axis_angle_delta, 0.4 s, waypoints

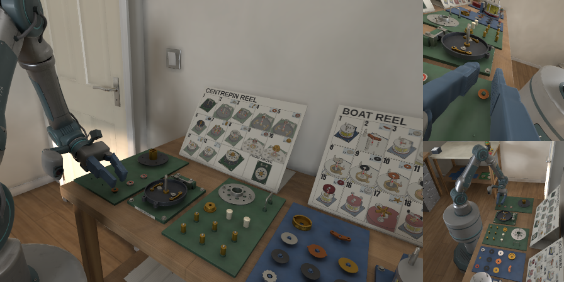R 283 -224 54, -77 -54 -34, -59 81 3, 24. Base. Camera -368 -244 431, 86 -35 -37, -35 -93 7

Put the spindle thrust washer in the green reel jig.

position: 0.1 0.5 -0.4; rotation: -0.59 0.81 0.00 4.1
base: 0.0 0.0 0.0
